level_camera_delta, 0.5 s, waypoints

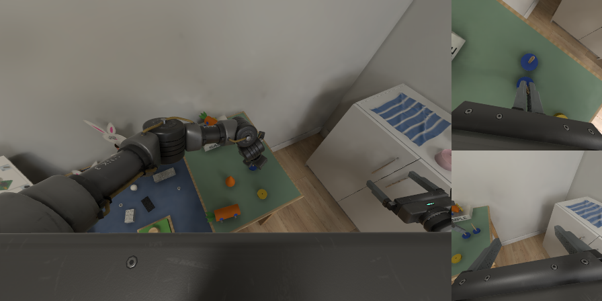R 499 504 204, -5 42 91, 96 -22 15, 110. L 129 715 380, 21 95 24, 74 1 -67, 5. Base. Head 0 58. Camera 770, 0 85 52, 100 0 0

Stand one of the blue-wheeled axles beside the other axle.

R500500500 L499502499500500500495 B500500500
